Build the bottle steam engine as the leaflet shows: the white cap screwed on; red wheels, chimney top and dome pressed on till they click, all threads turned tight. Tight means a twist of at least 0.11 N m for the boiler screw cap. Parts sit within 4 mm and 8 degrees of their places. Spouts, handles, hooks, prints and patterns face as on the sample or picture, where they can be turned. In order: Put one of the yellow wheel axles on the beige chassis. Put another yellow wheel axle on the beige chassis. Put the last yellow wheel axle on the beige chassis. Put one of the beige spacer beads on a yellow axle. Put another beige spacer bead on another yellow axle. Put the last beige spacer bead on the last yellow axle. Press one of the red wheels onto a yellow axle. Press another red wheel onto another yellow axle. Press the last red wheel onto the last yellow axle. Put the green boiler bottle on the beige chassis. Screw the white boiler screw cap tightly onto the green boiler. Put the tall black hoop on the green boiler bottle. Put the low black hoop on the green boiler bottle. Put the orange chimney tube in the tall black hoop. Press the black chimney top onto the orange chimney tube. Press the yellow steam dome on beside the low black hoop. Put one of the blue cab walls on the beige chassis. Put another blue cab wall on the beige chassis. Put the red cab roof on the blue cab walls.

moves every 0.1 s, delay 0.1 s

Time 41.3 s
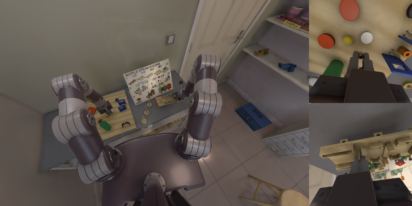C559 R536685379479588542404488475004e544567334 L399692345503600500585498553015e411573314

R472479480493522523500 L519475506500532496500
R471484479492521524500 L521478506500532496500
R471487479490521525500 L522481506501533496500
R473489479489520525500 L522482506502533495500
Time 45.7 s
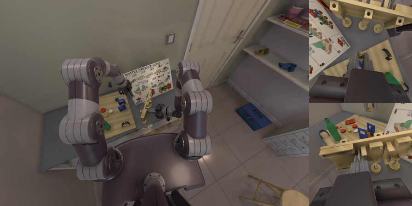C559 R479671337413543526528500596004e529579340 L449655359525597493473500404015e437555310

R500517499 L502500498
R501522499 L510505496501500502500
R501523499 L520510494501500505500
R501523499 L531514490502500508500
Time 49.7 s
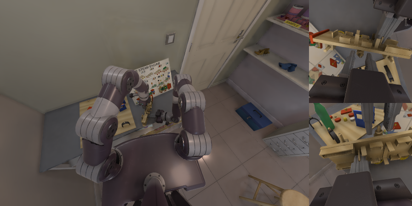C559 R479693337413543526529500596004e528603344 L473676352500600501473501404029e460565313

L484466495500493500508
L468474492500490499500
L454484490499488500500
L447492488499487500500
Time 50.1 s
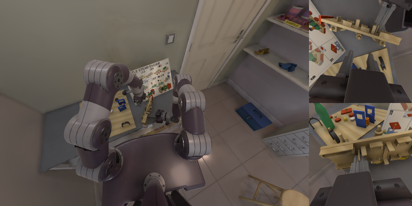C558 R479693337413543526529500596004e528603345 L463664350500600502484502401037e453555307

L446497487500487500500
L446499487500486500500
L446500487499485501500
L446500487499484501500
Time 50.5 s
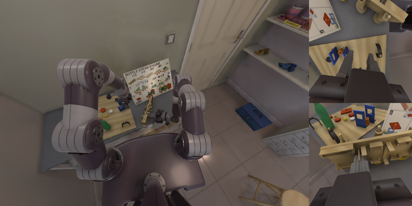C559 R479693337413543526529500596004e529603345 L437663345501600501508501400037e438550303

L446500487500484501500
L445500487500484501500
L446500487499484501500
L446500487499484501500
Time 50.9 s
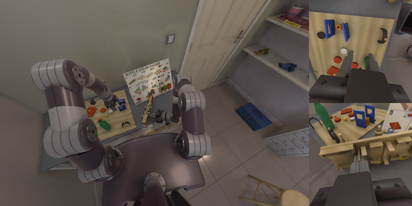C559 R479693337413543526529500596004e529603345 L414663340501600501532501405037e425550300

L445500487499483501500
L446500487500483501500
L446500487500484501500
L446500487499484501500
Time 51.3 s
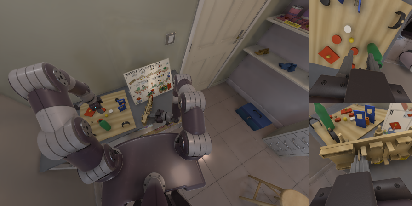C559 R479693337413543526529500596004e529603345 L390663335501600501554500416037e412552297

L446501488499484501500
L448508488500485501500
L452516488500485501500
L461530490500485501500
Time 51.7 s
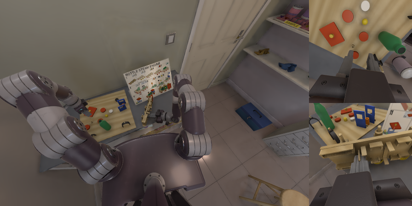C558 R479693337413543526529500596004e529603345 L370665331501600501570500429037e402556296

L472543493500486501500
L483550495499487501500
L491551496499488501500
L496543498500491502500
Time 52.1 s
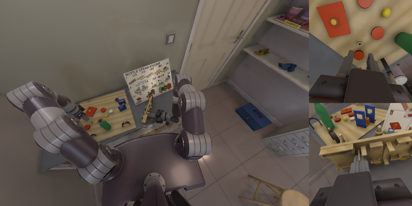C559 R479693337414543526529500596004e529603345 L359684329502600499583498445037e391570299

L499532498501494502500
L501516499501497501500
hold
L501500499
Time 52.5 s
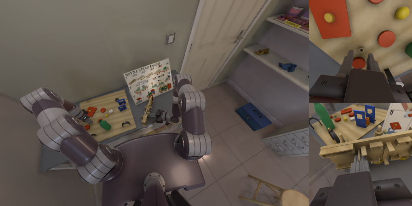C559 R479693337414543526529500596004e529603344 L358695329501600500587499451037e387581302

hold
hold
hold
L502498500
hold
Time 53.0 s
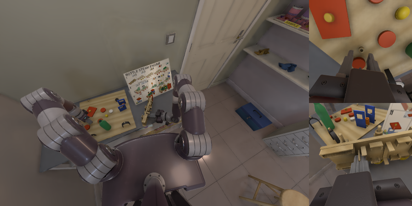C559 R479693337413543526529500596004e529603345 L358695329500600500587500451037e387581302

hold
hold
L501507499
L502515499
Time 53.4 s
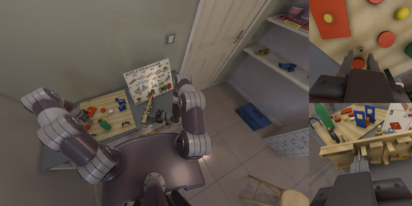C559 R479693337413543526529500596004e529603345 L358696329500600500587500451037e387581302

L502517499
L501515499
L501508499
hold
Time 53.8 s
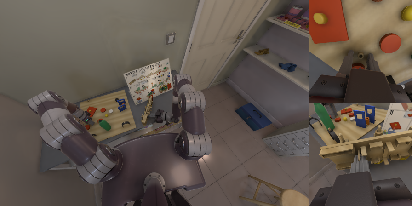C559 R479693337414543526529500596004e529603344 L359703328500600500587500451037e386587303

hold
L501499499500499500463
hold
hold
hold
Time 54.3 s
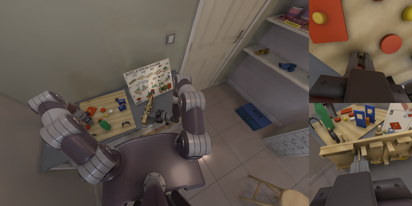C559 R479693337413543526529500596004e529603345 L359703329500600500588500452016e385587303

hold
hold
L500493499
L501486499500501500500
L502483500500502500500
